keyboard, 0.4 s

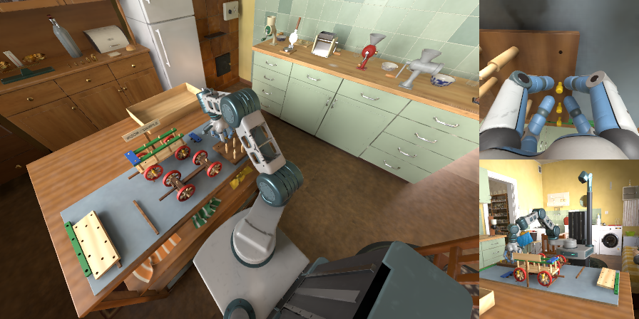R -82 645 673, 20 97 10, -7 -9 99, 30, tips 0 -25 157, 24 0 158, 0 25 157, -24 0 157. Base. Camera 1490, 0 79 62, 100 0 0

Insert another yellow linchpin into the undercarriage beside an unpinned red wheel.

> f1 x8 thumb 0 5 0 index -5 0 0 middle 0 -4 0 ring 5 0 0
